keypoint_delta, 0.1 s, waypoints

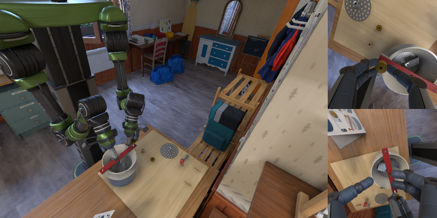R -195 588 404, -3 100 4, -67 -5 74, 34, tips 0 -26 130, 12 25 130, -12 25 130. L -120 657 540, 1 100 7, -26 7 -96, 16, tips 0 16 144, 12 -17 146, -12 -17 146. Base. Camera 1654, 4 62 78, 100 -7 0

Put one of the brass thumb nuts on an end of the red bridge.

R501500500496500504502500497t500500500i500500500m500500500 L498503500509498512501500484t500479491i500519492m500519492 B500500500
